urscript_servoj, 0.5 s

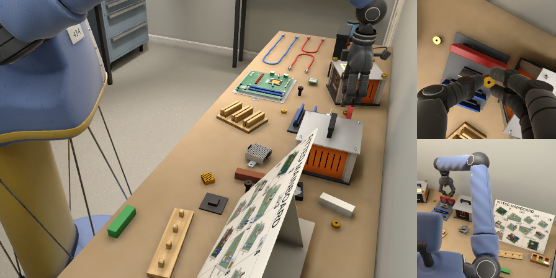R joints 118 4 -141 75 -48 39 -101, 933 -22 137, 0 0 -100, -11 -99 0, 8, tips 0 -15 175, 15 14 177, -15 16 178. Torso joints 648. Base. Camera 463 -979 662, 4 82 -57, 100 -4 1
servoj([2.0652, 0.0649, -2.4582, 1.3057, -0.8391, 0.6764, -1.7588])
rq_move(242)
set_thumb([0.000, -0.015, 0.175])
set_index([0.015, 0.014, 0.177])
set_middle([-0.015, 0.016, 0.178])
set_torso([0.648])
set_base([0.000, 0.000, 0.0000])

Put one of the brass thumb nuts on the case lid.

servoj([2.1364, 0.1433, -2.5568, 1.3821, -0.7645, 0.6954, -2.5748])
rq_move(255)
set_thumb([0.000, -0.008, 0.173])
set_index([0.015, 0.009, 0.176])
set_middle([-0.015, 0.010, 0.175])
set_base([0.000, 0.000, 0.0002])
